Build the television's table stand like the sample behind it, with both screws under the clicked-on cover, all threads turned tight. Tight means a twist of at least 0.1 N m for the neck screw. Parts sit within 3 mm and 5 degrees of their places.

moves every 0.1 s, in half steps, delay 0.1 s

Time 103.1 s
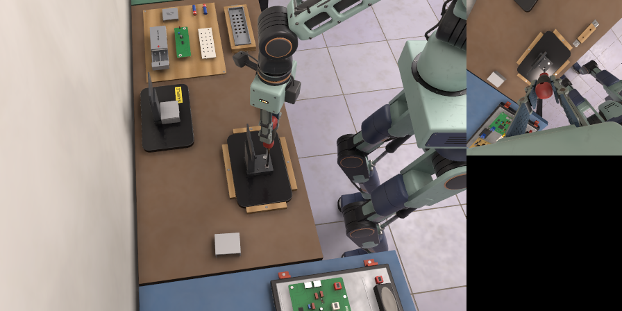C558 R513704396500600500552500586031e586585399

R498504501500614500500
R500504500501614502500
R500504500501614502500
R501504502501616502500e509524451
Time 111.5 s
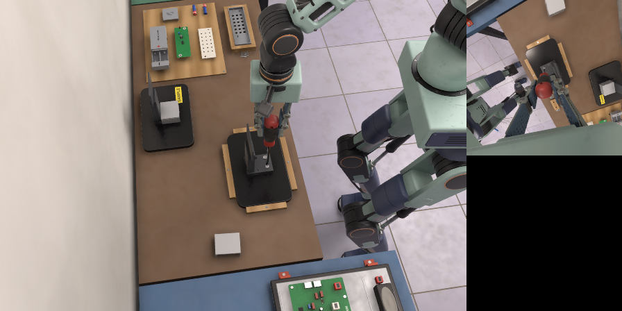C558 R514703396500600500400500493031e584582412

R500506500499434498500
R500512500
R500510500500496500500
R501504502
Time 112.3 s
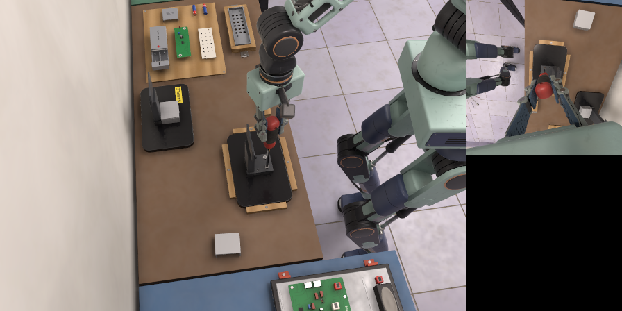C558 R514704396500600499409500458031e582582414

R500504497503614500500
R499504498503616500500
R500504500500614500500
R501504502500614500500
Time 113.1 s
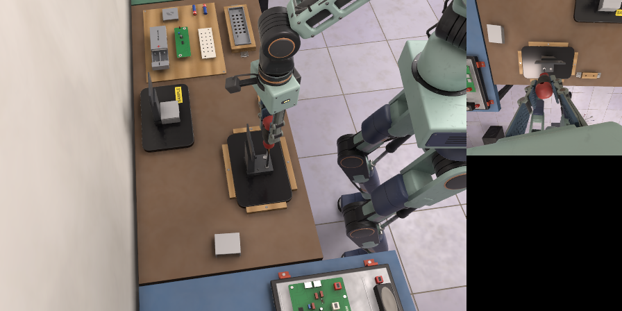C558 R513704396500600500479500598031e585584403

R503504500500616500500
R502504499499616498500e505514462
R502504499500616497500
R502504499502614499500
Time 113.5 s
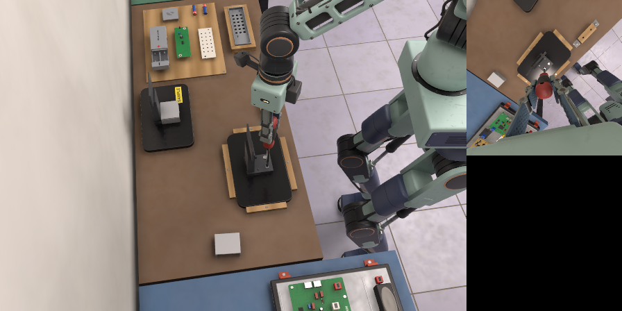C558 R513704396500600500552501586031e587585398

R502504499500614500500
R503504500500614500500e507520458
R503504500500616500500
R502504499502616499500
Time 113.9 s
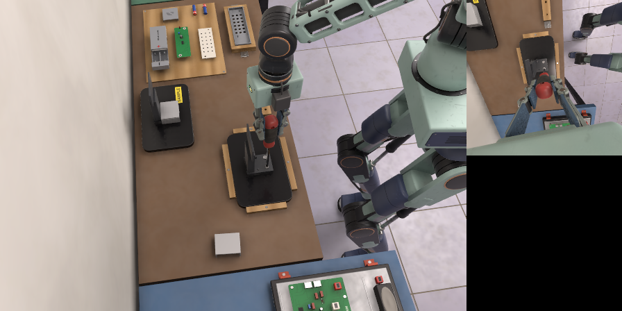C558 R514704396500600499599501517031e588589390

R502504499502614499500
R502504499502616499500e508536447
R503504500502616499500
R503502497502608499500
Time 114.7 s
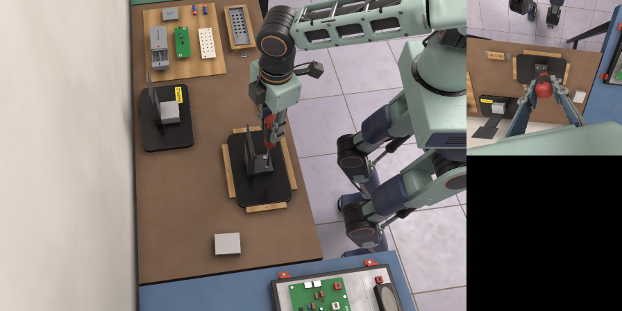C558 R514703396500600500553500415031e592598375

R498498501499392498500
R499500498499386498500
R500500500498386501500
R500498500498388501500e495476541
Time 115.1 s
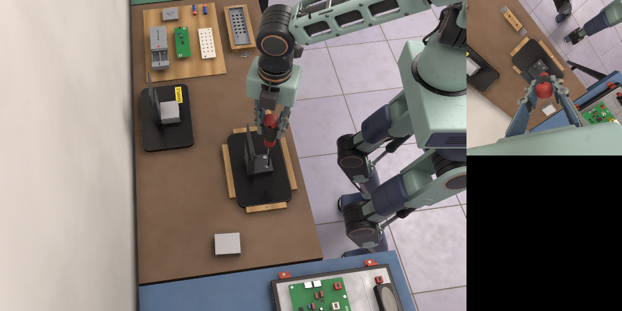C558 R514703396500600500598500480031e590592384

R500498500500386500500
R499500498500388500500
R499500498499388498500
R500498500499388498500
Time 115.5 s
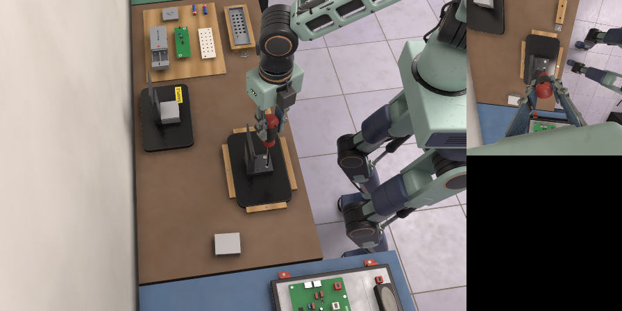C558 R514703396500600500573500569031e588586395

R500498500500388500500
R502498499500386500500e495492525
R502500499499386498500
R499500498499386498500
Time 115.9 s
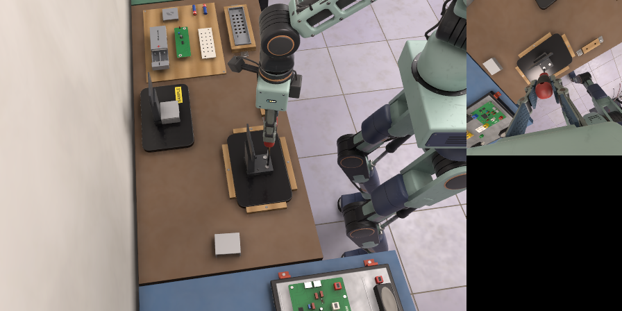C558 R514703395500600500506500600031e587584400

R500500500500388500500
R500500500500388500500
R502498499500388500500
R500498500500386500500e497496518
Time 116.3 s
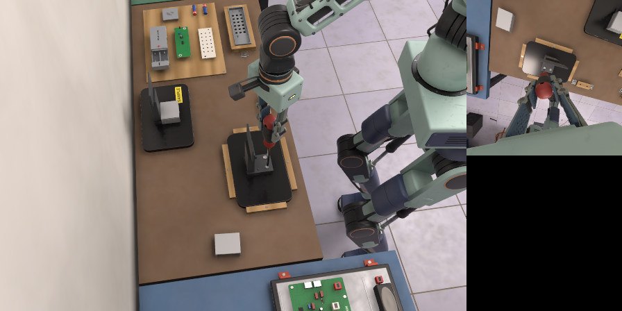C558 R514703395500600500429500571031e585583406

R501500502500386500500
R500500500500388500500
R500500500499388498500
R500500500499396498500
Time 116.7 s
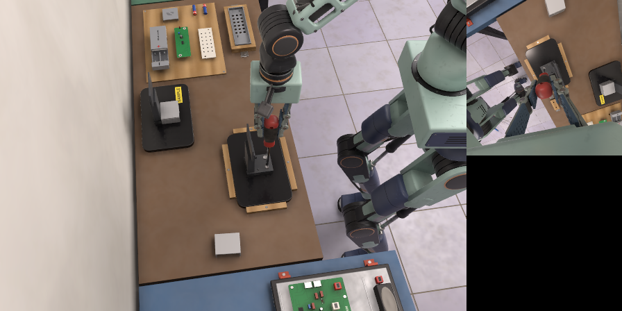C558 R514703396500600500402500482031e584582412

R500506500500434500500
R502512499
R502510499
R500504500500500500500
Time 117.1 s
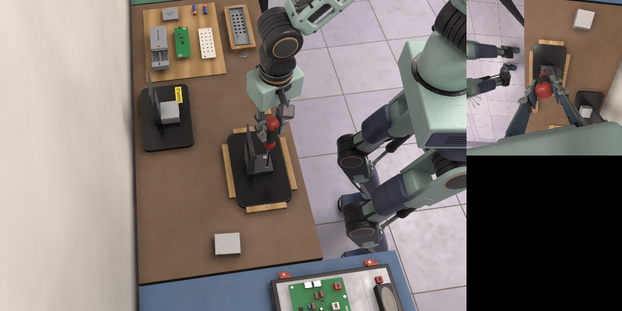C558 R514704396500600500411500454031e583582413

hold
hold
R500502500500548500500
R502502499500596500500e505504475
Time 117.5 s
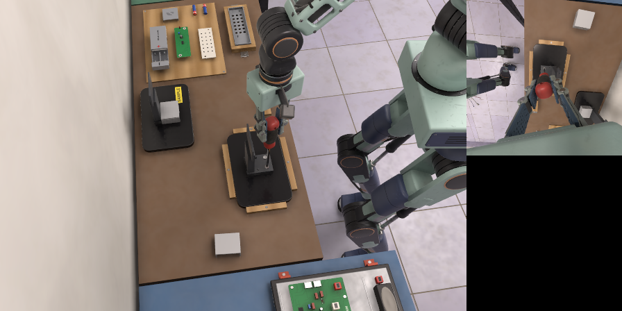C558 R514704396500600500406500466031e583582413

R502504499500614500500
R502504499502614499500
R500504500500614500500
R500504500500614500500
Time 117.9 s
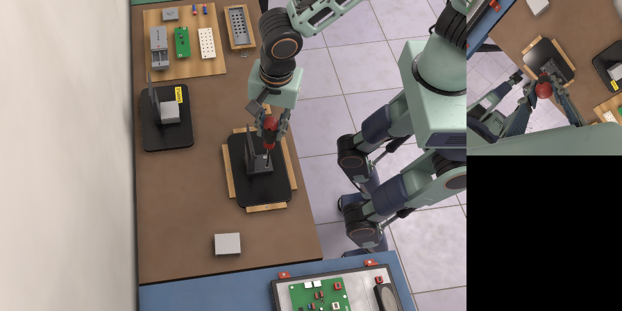C558 R514704396499600500413499549031e584583408

R500504500500614500500
R500504500500614500500e505510468
R500504500499614498500
R500504500500616500500
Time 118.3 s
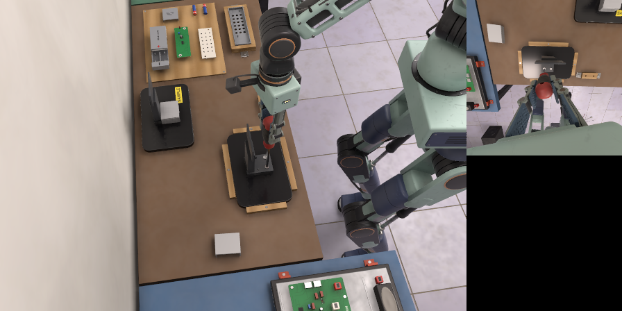C558 R514704396500600500479500598031e585584402

R502504499500616500500
R502504499500614500500e505514462
R500504500500614500500
R502504499500614500500
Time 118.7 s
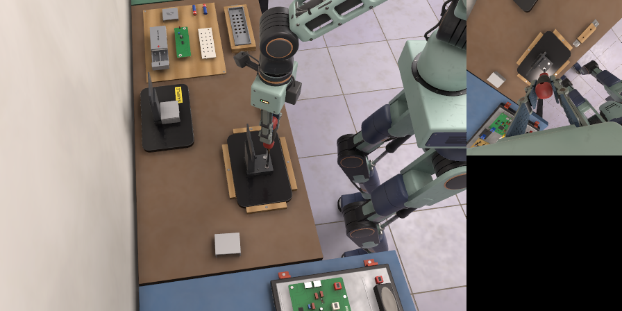C558 R513704396500600500561500579031e587587395

R503504500500612500500
R503504500500614500500e507522455
R503504500500614500500
R502504499502616499500
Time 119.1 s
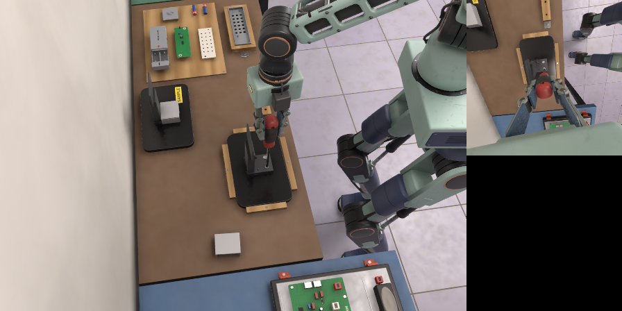C558 R514704396500600499598501517031e589589389

R502504499502616499500
R502504499502616499500e507536448
R503504500502616499500
R500500500500486500500
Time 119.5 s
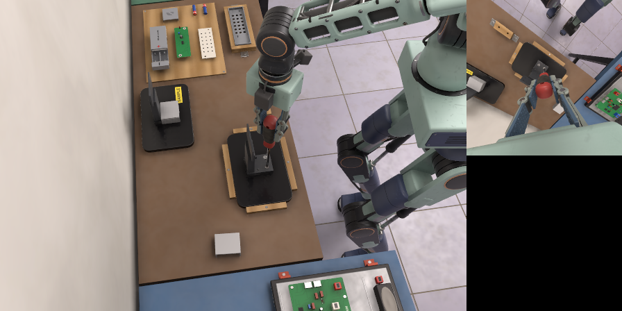C558 R514704396500600499571500429031e591597377

hold
hold
hold
hold
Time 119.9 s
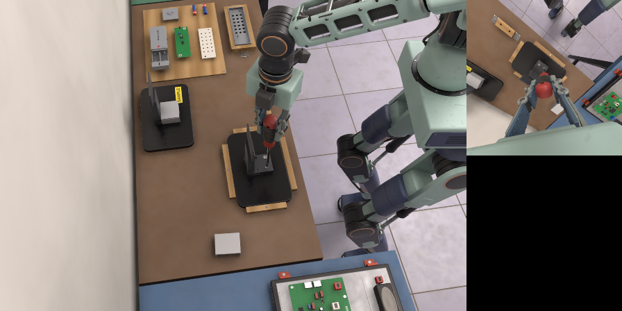C558 R514704396500600500587500451031e590594381

R500500500500506500500
R500498500500510500500
R500494500500508500500
R500492500
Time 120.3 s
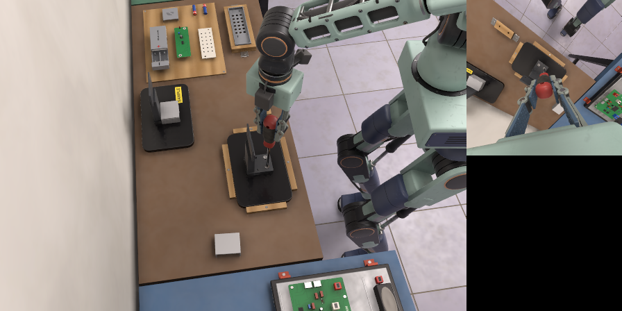C558 R514704396500600500585500447031e590594380

R500494500
hold
hold
R500494500
R500488497
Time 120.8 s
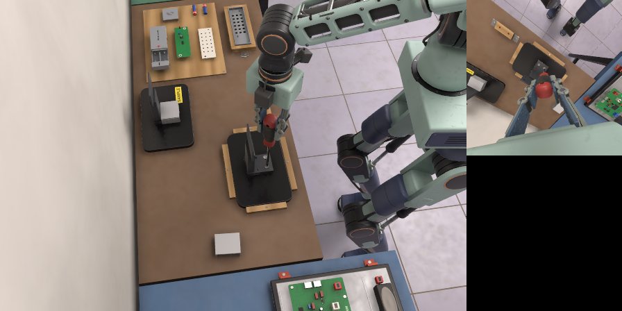C558 R514703396500600500585500447031e591594380

R501482494498498501500
R495480488497496500500
R485470469492490499500
R467466447486482501500
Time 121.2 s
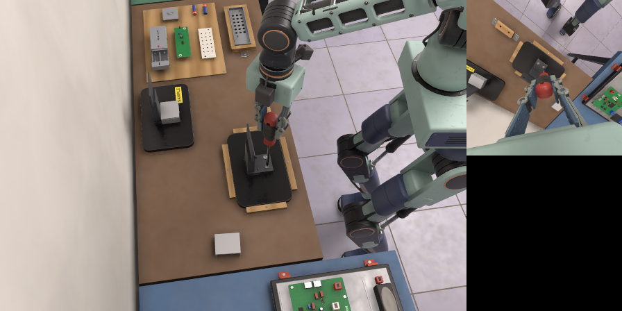C558 R513700395500600499585500448031e592593381

R438476437481476502500
R413494442480474504500
R392516457478476505500e406546505
R381530471477476506500e392560511
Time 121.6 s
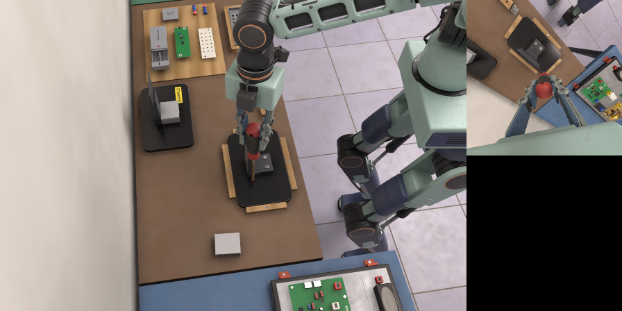C558 R498695381500599485594495465031e577598384

R375536481478476508500e387568526
R374534485476476509500e390574539
R372534486478476511500
R379534488479478512500
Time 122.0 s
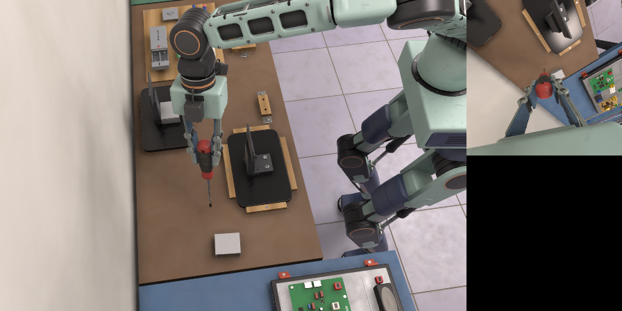C558 R475701377501596471598494482031e558610388

R398538493480482511500
R423542498485488510500
R455546508491494508500
R481550521495498504500
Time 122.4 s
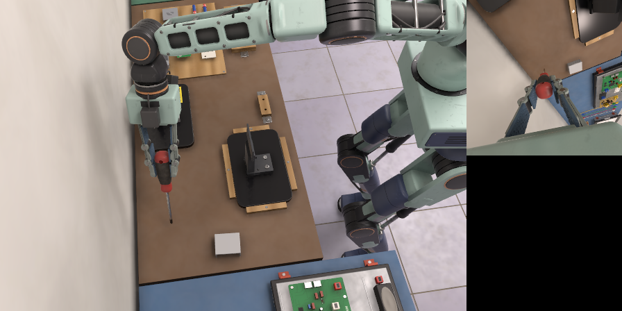C558 R453709375500591459600499497031e540629400

R496550539
R502552553
R503566554
R504568549e488528507
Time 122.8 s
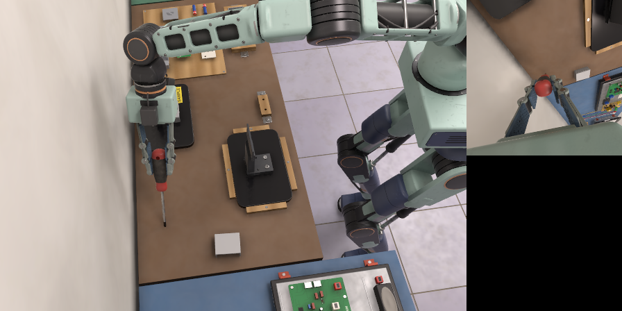C558 R451721384499590456600501498031e535635406

R503566544
R502568540
R501564530
R501556523
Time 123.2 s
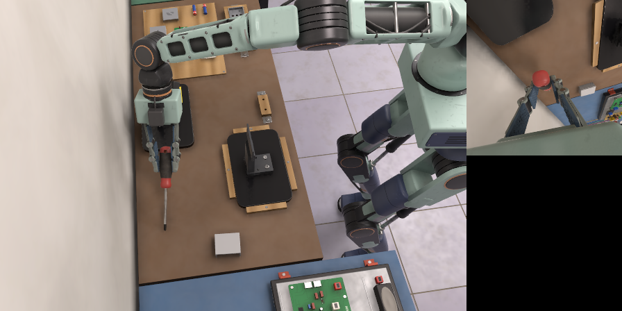C558 R451735393499590457600500498031e532642409

R500542513
R501532507
R499522506504500499500
R500514503
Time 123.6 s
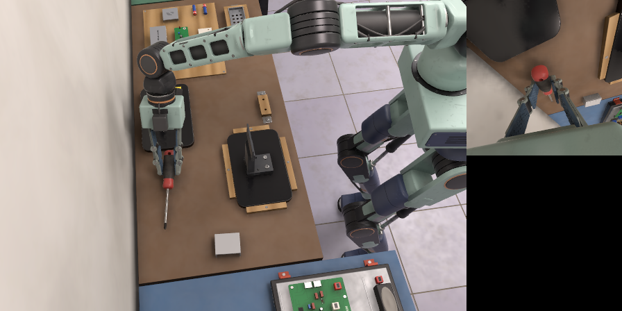C558 R452744396499590456600500498031e531646411

hold
hold
hold
R500502500500500500525
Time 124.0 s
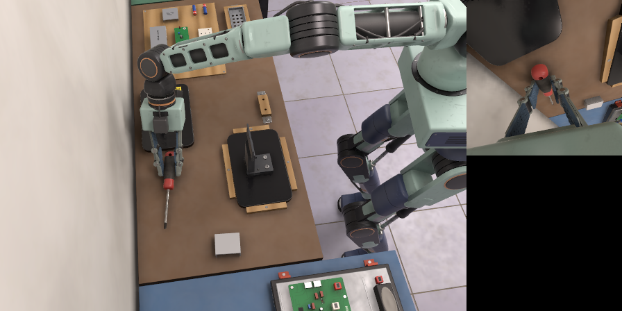C558 R451745396499591457600500498031e531647411

hold
hold
R500498500
hold
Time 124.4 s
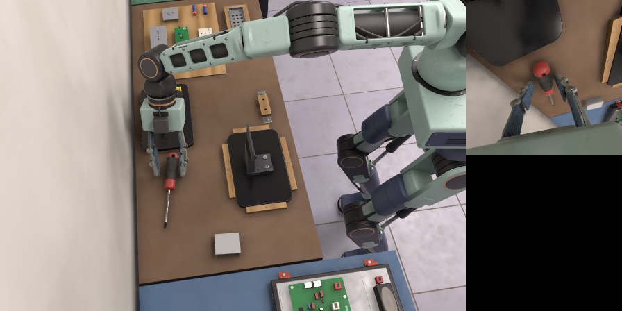C558 R451745396499590457600500498056e531647411

hold
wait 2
R500490500
R500478503
R503462503
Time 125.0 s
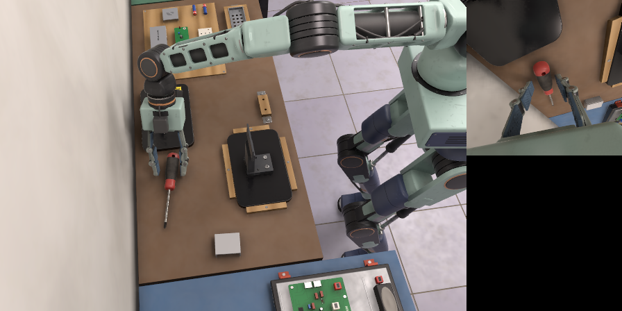C558 R451744396499590457600500498056e531645411

R507452499500500500532
R518454480500498500500
R533466458500496500500e523460458
R551482433502496499500
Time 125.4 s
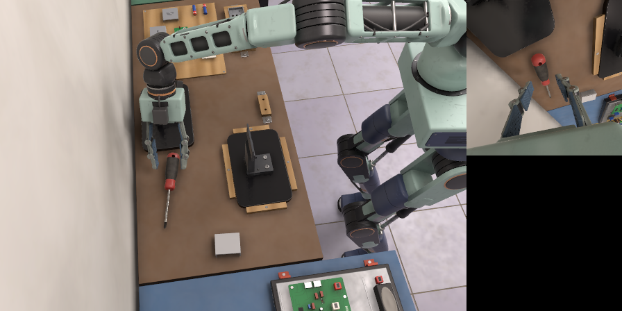C558 R453735395499590457600500498063e534638409

R561494417502496499500
R567500409500494500500
R567500409500494500500
R567500411502494499500
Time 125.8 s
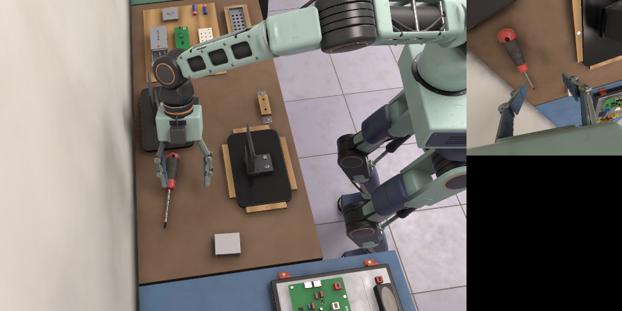C558 R468733375500590457600501502088e545626393

R567500411e548474445
R566500413500496500500e546478449
R558498419500494500500e541482459
R544500440
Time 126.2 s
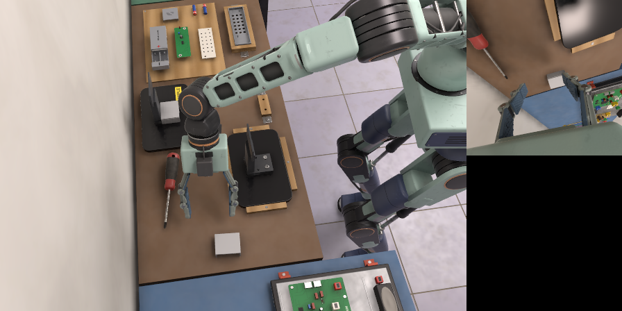C558 R482733356501591458600501505088e555620382

R528500462
R513500481
hold
hold
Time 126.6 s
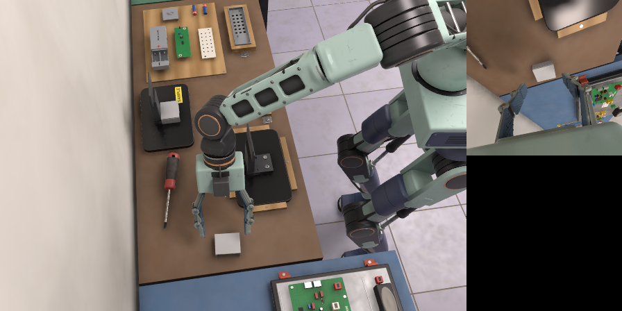C558 R487733349502591458600501506088e558619380

hold
hold
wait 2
R502510499
R503522497
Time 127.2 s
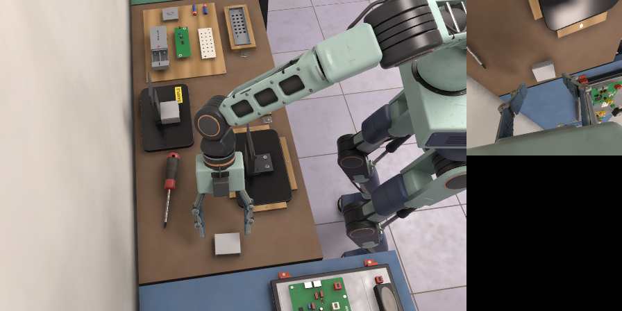C558 R487733349502591458600500506088e558619380

R503536495
R504542492499500498500
R502540493
R502534496
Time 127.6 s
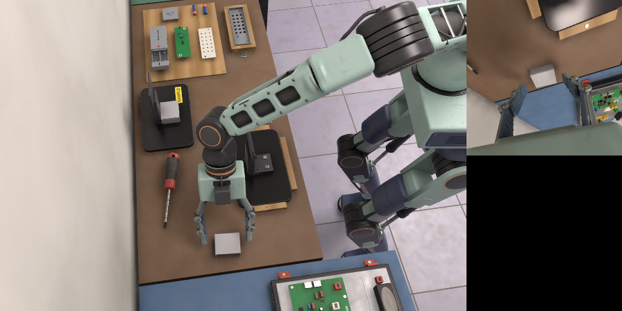C558 R488742348503591458600499506088e555625379

R500524497
R500516497
hold
hold
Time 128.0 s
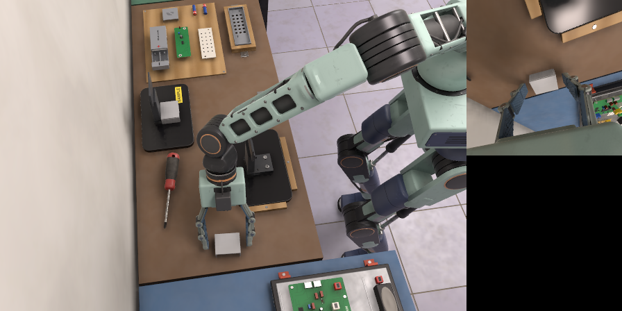C558 R488746347503591458600499506088e554627379

R500500500
hold
R500500500500500500460
R500500500500500500460
R500500500500500500460
R500500500500500500460
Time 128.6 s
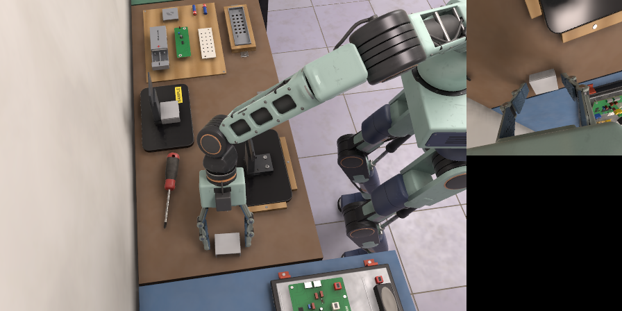C558 R488746347503591458600500506071e554627379

R500500500500500500460
R500500500500500500490
R500500500500500500490
R500500500500500500490
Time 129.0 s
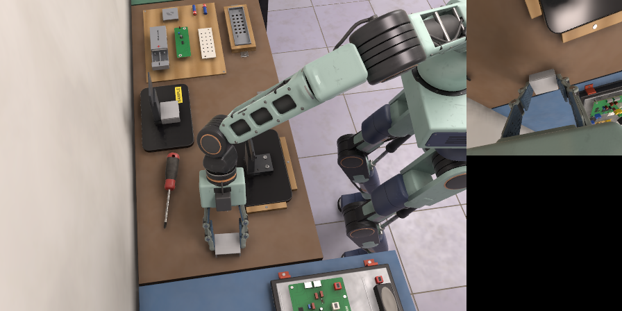C558 R488746347503591458600500506057e554627379

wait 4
R500490500
R503476503500502500500
R510460512503510500500e528466493
R522448526506522498500
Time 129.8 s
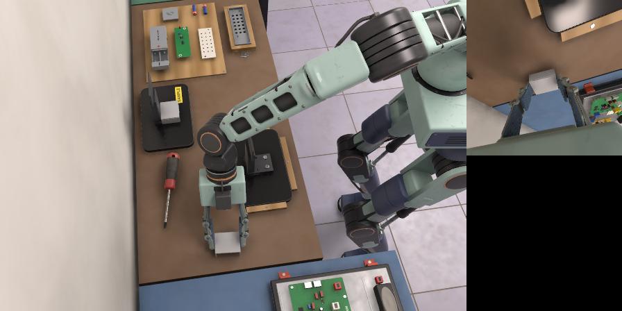C558 R489742348502591458600500505057e557623379

R536442548510542497500
R549444569513558494500
R557454580512568495500
R563464583512572498500e589432502
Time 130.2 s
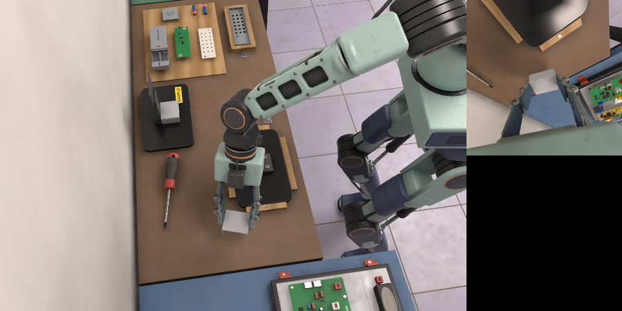C558 R497730359491593465595498470057e572605379

R573478585510572500500e588440506
R576492583506568501500e574448514
R570508585501568504500e555458520
R558520587498568507500e534474516
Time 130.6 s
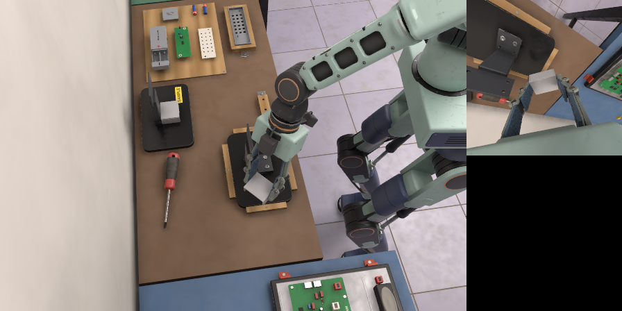C558 R513726378474594478566501425057e588593383

R534534586496568508500e509502492
R509540583496564508500e491532461
R491534564498548507500
R485524541498530507500
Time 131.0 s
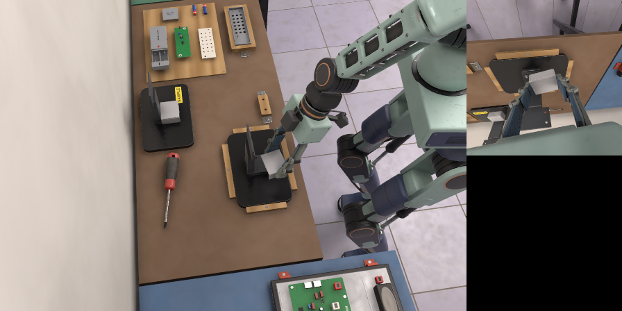C558 R519732394462592489528500404057e589595380

R490512519498514504500
R497502505
R500498500500502500500
R500500500
